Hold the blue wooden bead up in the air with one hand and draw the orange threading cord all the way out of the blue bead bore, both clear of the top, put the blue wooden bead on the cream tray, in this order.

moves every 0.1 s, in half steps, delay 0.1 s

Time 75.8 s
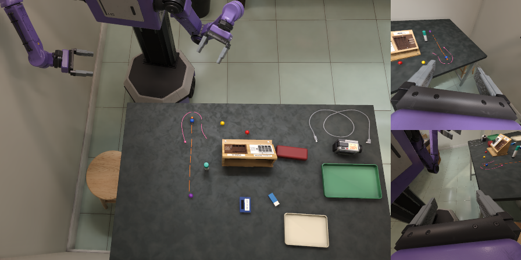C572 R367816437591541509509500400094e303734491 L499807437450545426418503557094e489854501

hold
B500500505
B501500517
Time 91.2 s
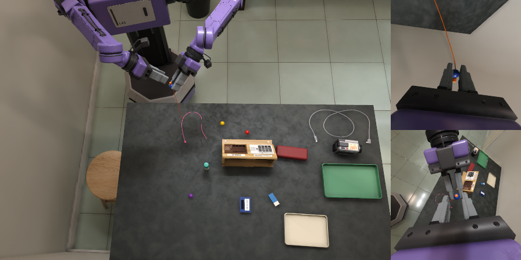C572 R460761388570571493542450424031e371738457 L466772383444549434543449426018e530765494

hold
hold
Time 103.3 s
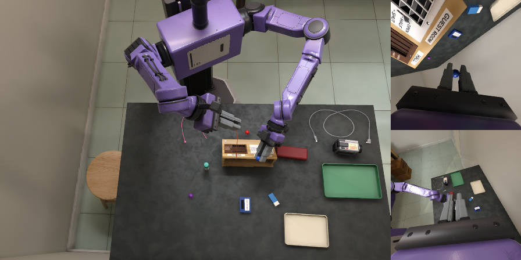C572 R518718324578561486482500402008e442730395 L545817321459554426552447433018e605770435

B515499413
B515499415
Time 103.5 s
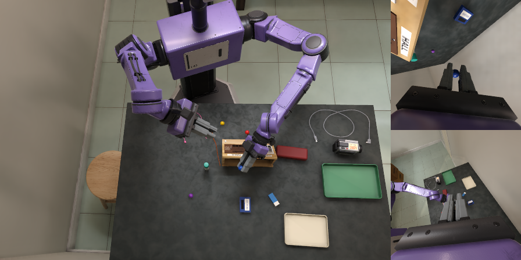C572 R500718318576561476470500405008e434730398 L527817312450554432543447427018e601770417

B514499418
B513499422
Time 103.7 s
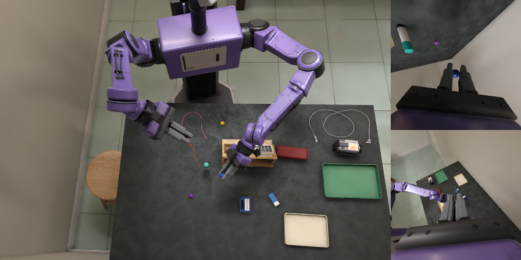C572 R482718315572561467458500409008e427730402 L508817305442554438534447422018e595770400

B513499425
B512499430
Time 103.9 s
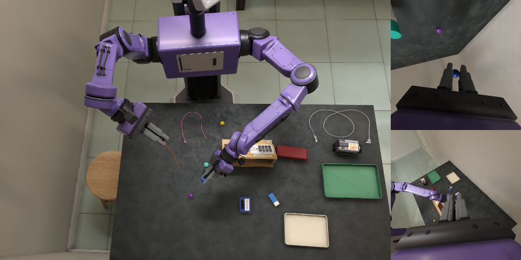C572 R465718314568561459448500414008e420730407 L490817301436554445524447419018e587770386

R501500501 B511499435
B510499441
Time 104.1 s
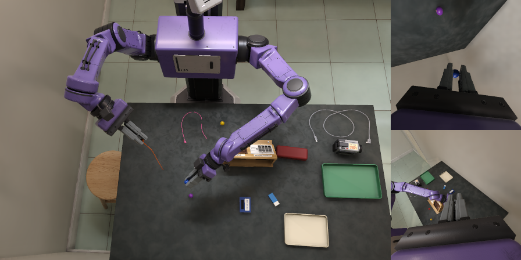C572 R450718315563561452440500420008e415730412 L473817299430554452516447417018e579770373

B509499447
L503500500 B508499454
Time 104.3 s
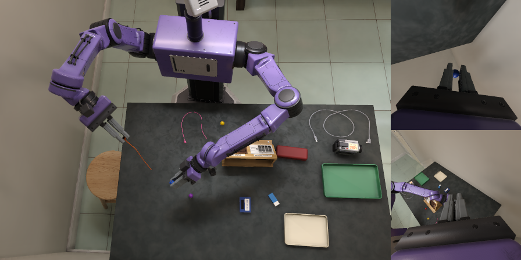C572 R438718316559561446433500426008e411730417 L459817299426554459508447416018e571770364

R503500500 B507500461
B506500468
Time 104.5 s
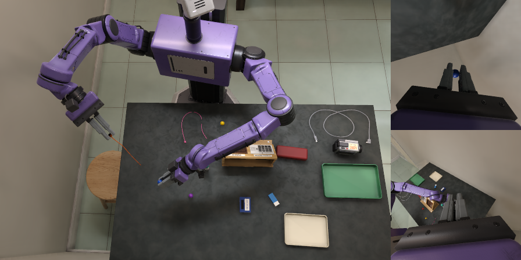C572 R428718319555561442428500431008e408729421 L448817300424554464502447415018e564770356

R504500499 L503500500 B504500475
L503498500 B503500483
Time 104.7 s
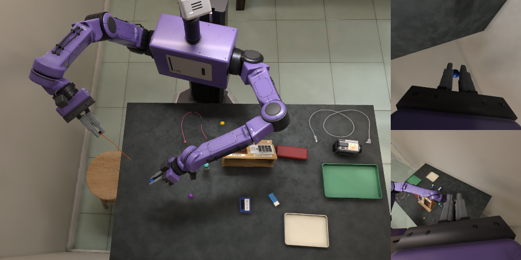C572 R421718321552561440424500434008e407729423 L440817301422554468498447415018e559770351

R504498501 L506498500 B502500490
hold
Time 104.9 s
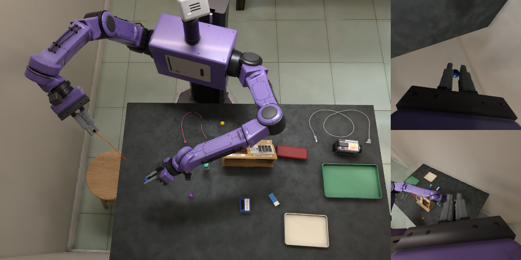C572 R417718322550561438423500437008e406730425 L436817301421554470496447415018e556770349

hold
hold
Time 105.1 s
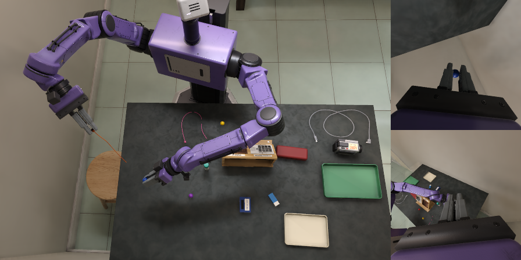C572 R416718322550561438422500437008e406729425 L435817301421554471495447416018e555770348

hold
hold
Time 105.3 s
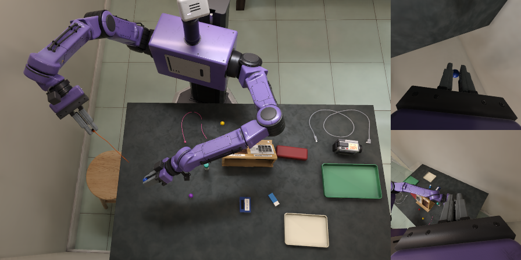C572 R417718322550561438422500437008e406729425 L435817301421553471495447416018e555770348

hold
hold
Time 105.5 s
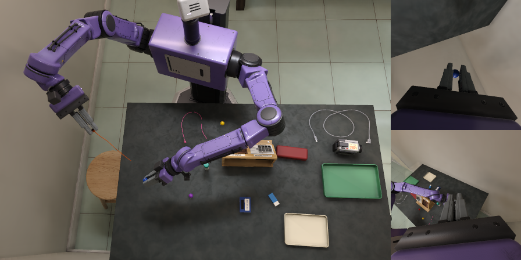C572 R417718322550561438422500437008e406729425 L435817301421554471495447416018e555770348

hold
hold
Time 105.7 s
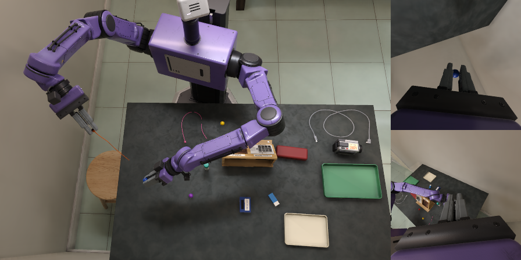C572 R417718322550561438422500437008e406729425 L435817301421554471495447416018e555770348

hold
hold
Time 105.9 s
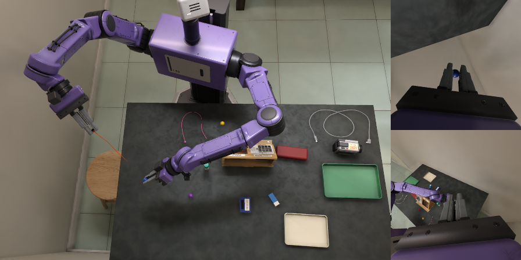C572 R417718322550561438422500437008e406729425 L436817301421553471495447416018e555770348

hold
hold
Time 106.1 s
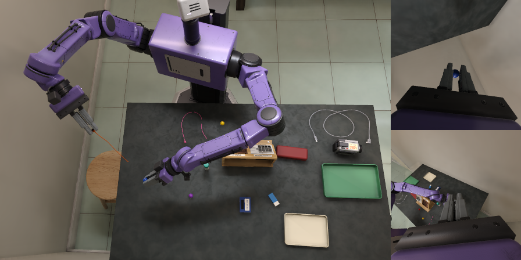C572 R417718322550561438422500437008e406729425 L436817301421554470495447416018e555770348

hold
R509520483500502500500 L526496495496504493500
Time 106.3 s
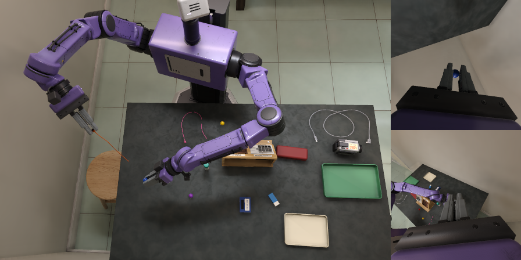C572 R417718322550561438422500437008e406729425 L436817301421554470495447416018e555770348

R520544464500506500500 L554494487492508486500
R534570437500508500500 L590492478486514477500
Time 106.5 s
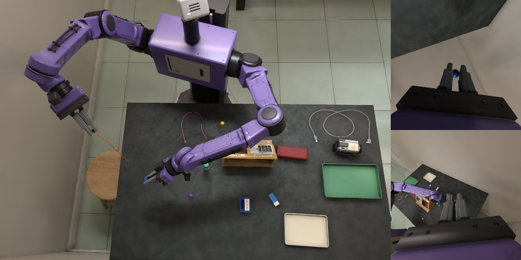C572 R417719321550561438422500438008e406729425 L437817301422555470494446416018e556770348

R545586417500510500500 L612494472484518471500e567494524
R550594405500512500500 L628496468482520467500e569490528
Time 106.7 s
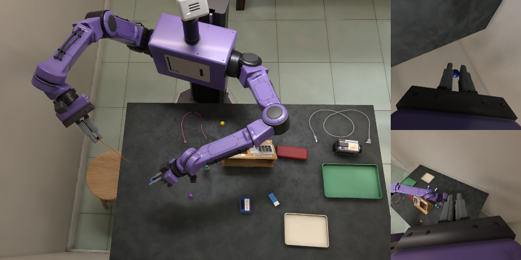C572 R420725316548561437420500439008e407729425 L445816299424558471487443419018e560771349

R548596400500514500500 L632498467481520466500e566490531
R546598400500514500500 L634502468479522464500e563498531
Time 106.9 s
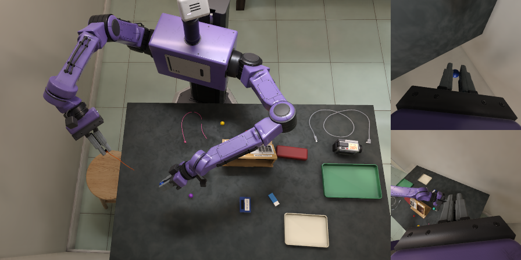C572 R424733308546561435419500442008e410730422 L455816296428564472477440423018e566770352

R547598402500514500500 L634506468481522463500
R550598402500512500500 L635510467481522463500
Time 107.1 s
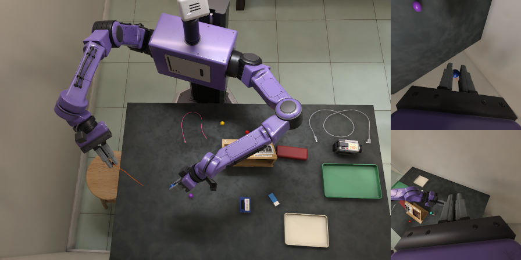C572 R428741300544561434416500445008e413732417 L466816294433569472467438428018e572770354

R551600403497512500500 L635512464481520463500
R548606409497514500500 L636516466479520464500
